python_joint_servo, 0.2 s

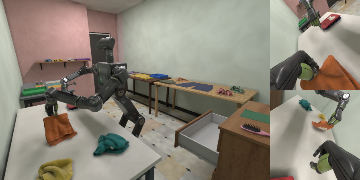R joints 45 84 -63 109 111 -50 -59, 372 -327 906, 1 -1 -100, 35 94 0, 9, tips 15 30 124, 15 64 125, 7 43 74, -10 40 66, -22 39 59. L joints 58 17 -54 79 76 -77 -40, 510 -5 930, 1 1 -100, -6 100 1, 0, tips 13 -39 124, 21 -51 126, 1 -50 125, -13 -47 122, -27 -49 110. Torso joints 457. Base. Camera 590 1087 1370, -59 -76 -27, -79 62 -2
right.servo_j([0.786, 1.459, -1.105, 1.907, 1.942, -0.880, -1.036])
right.gripper.move(0.009)
right.move_thumb(0.015, 0.030, 0.124)
right.move_index(0.015, 0.064, 0.125)
right.move_middle(0.007, 0.043, 0.074)
right.move_ring(-0.010, 0.040, 0.066)
right.move_little(-0.022, 0.039, 0.059)
left.servo_j([1.009, 0.297, -0.940, 1.373, 1.334, -1.336, -0.696])
left.gripper.move(0.000)
left.move_thumb(0.013, -0.039, 0.124)
left.move_index(0.021, -0.051, 0.126)
left.move_middle(0.001, -0.050, 0.125)
left.move_ring(-0.013, -0.047, 0.122)
left.move_little(-0.027, -0.049, 0.110)
torso.move(0.457)
base.move(0.000, 0.000, 0.000)

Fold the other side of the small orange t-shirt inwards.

right.move_ring(-0.010, 0.040, 0.067)
left.servo_j([1.015, 0.303, -0.936, 1.377, 1.340, -1.346, -0.693])
left.move_thumb(0.020, -0.076, 0.103)
left.move_index(0.019, -0.028, 0.115)
left.move_middle(0.004, -0.041, 0.119)
left.move_ring(-0.013, -0.047, 0.121)
